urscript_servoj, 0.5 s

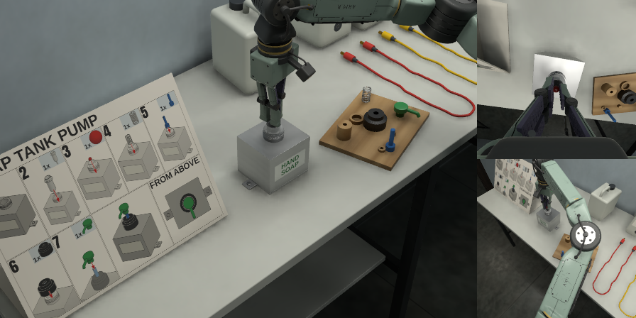R joints -6 109 -86 62 -75 102 -118, 707 389 154, 0 0 -100, 15 -99 0, 10. Torso joints 578. Camera -77 1159 1001, 57 -49 -66, -66 -75 -2
servoj([-0.1029, 1.9002, -1.4978, 1.0902, -1.3026, 1.7847, -2.0550])
rq_move(235)
set_torso([0.578])

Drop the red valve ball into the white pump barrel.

servoj([-0.0955, 1.8934, -1.5000, 1.1045, -1.3092, 1.7725, -2.0505])
rq_move(240)
